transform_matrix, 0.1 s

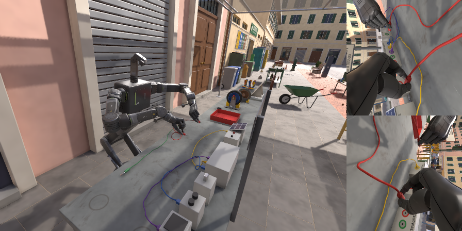R 561 -105 109, 66 -5 -75, 7 100 0, 0, tips 14 37 124, 18 59 126, 6 45 63, -10 43 55, -22 42 51. L 560 156 110, 66 6 -75, -8 100 0, 1, tips 15 -36 124, 16 -59 126, 6 -45 63, -10 -43 56, -22 -42 51. Base. Camera 1024 -1023 653, -47 80 -38, 85 53 5
right matrix: -0.747 0.065 0.661 0.561 0.047 0.998 -0.045 -0.105 -0.663 -0.003 -0.749 0.109; gripper: 0.000; thumb: 0.014 0.037 0.124; index: 0.018 0.059 0.126; middle: 0.006 0.045 0.063; ring: -0.010 0.043 0.055; little: -0.022 0.042 0.051
left matrix: -0.745 -0.084 0.661 0.560 -0.061 0.996 0.058 0.156 -0.664 0.003 -0.748 0.110; gripper: 0.001; thumb: 0.015 -0.036 0.124; index: 0.016 -0.059 0.126; middle: 0.006 -0.045 0.063; ring: -0.010 -0.043 0.056; little: -0.022 -0.042 0.051
base: 0.000 0.000 0.000

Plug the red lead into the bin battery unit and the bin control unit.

right matrix: -0.747 -0.016 0.664 0.573 -0.010 1.000 0.014 -0.070 -0.664 0.004 -0.747 0.113; thumb: 0.019 0.056 0.117; index: 0.020 0.039 0.118; middle: 0.006 0.044 0.063; ring: -0.010 0.043 0.056; little: -0.021 0.041 0.051
left matrix: -0.751 -0.018 0.660 0.570 -0.011 1.000 0.015 0.118 -0.661 0.004 -0.751 0.114; gripper: 0.000; thumb: 0.017 -0.052 0.119; index: 0.019 -0.043 0.120; ring: -0.011 -0.042 0.056; little: -0.021 -0.041 0.052
